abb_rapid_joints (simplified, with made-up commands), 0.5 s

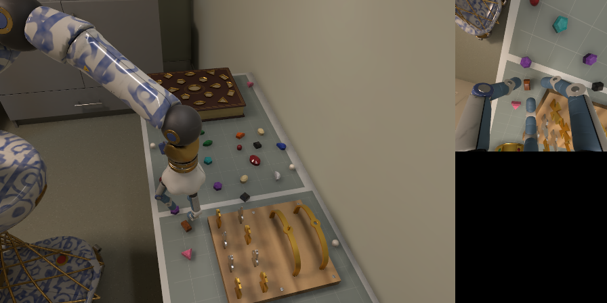R joints -24 47 -38 81 31 62 -29, 604 10 62, 0 1 -100, 99 16 0, 39, tips 0 -27 146, 24 13 146, -24 13 146. Torso joints 520. Base. Camera 695 -432 711, -1 70 -72, 99 8 7
MoveAbsJ [-24.3,47.4,-37.9,80.9,31.2,62.2,-28.5], v10, fine, tool0;
g_MoveTo 38.6;
Set_thumb [0.0,-27.5,146.2];
Set_index [23.6,13.5,146.5];
Set_middle [-23.8,13.3,146.1];
Set_torso [520.0];
Set_base [0.0,0.0,0.0];

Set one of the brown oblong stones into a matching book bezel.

MoveAbsJ [-20.3,50.5,-36.4,79.3,32.1,60.3,-34.1], v80, fine, tool0;
g_MoveTo 39.2;
Set_thumb [0.0,-27.6,146.2];
Set_index [23.4,13.2,146.5];
Set_middle [-23.9,13.3,146.1];
